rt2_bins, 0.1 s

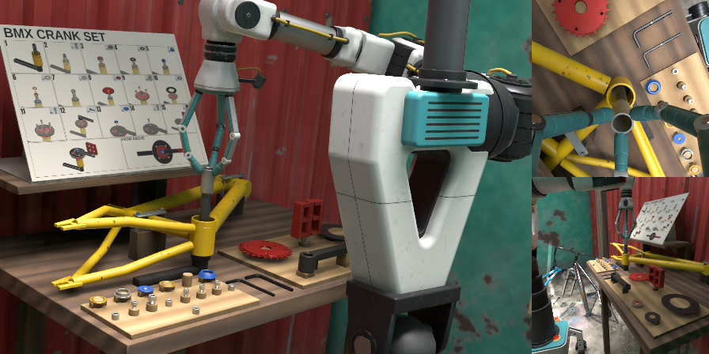R 551 -39 207, -1 1 -100, -65 76 1, 19, tips 0 -14 199, 14 9 199, -14 9 199. Base. Camera -675 800 531, 76 -61 -22, -60 -79 11

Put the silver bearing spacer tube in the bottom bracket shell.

0 128 128 125 128 128 128 249 128 128 128 128 128 128 128 128 128 128 128 128
